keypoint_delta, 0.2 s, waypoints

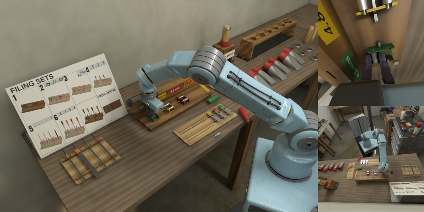R -51 774 906, 1 100 0, 65 0 -76, 17. Camera 819, -1 63 77, 100 1 0

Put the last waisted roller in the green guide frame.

R501492500
